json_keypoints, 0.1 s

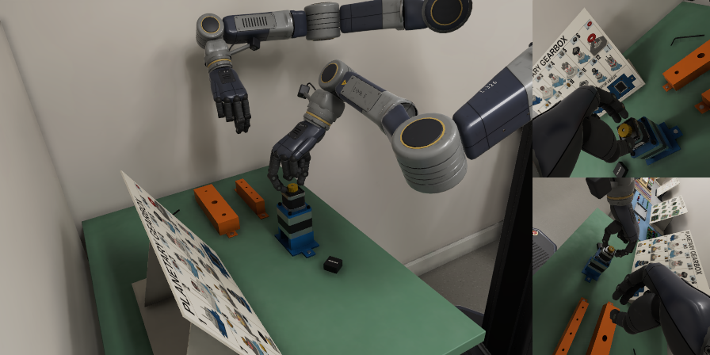R 589 -227 236, 0 0 -100, -19 98 0, 14, tips 15 32 124, 23 61 126, 6 61 125, -10 40 66, -22 39 60. L 508 -50 157, 4 3 -100, -96 -27 -4, 31, tips 16 -24 124, 24 -69 125, 7 -70 125, -10 -41 63, -22 -40 56. Base. Camera 667 742 607, -12 -87 -47, -98 18 -9
{"right": {"points": [588.7, -227.1, 356.4, 592.0, -243.4, 236.4, 585.8, -210.3, 236.4], "thumb": [15.0, 32.5, 124.5], "index": [23.5, 61.0, 125.7], "middle": [6.4, 61.3, 125.3], "ring": [-9.8, 40.0, 66.1], "little": [-21.6, 39.3, 59.8]}, "left": {"points": [503.6, -53.5, 276.5, 483.7, -56.8, 155.6, 532.4, -43.0, 157.8], "thumb": [15.5, -23.6, 124.1], "index": [23.8, -68.7, 124.9], "middle": [6.8, -69.8, 125.5], "ring": [-10.1, -40.6, 62.7], "little": [-21.6, -40.1, 56.0]}, "base": [0.0, 0.0, 0.000]}

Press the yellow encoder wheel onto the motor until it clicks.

{"right": {"points": [588.8, -226.9, 356.3, 592.1, -243.5, 236.3, 585.8, -210.2, 236.4], "thumb": [15.2, 32.6, 124.5], "ring": [-9.9, 40.0, 65.9], "little": [-21.3, 39.4, 59.3]}, "left": {"points": [504.2, -53.3, 276.8, 484.4, -56.5, 155.9, 532.8, -42.8, 158.1], "thumb": [15.6, -23.3, 123.9], "index": [23.8, -69.3, 124.9], "middle": [6.8, -70.4, 125.2], "ring": [-10.2, -40.4, 65.0], "little": [-21.6, -40.1, 58.7]}, "base": [-0.1, 0.0, 0.000]}
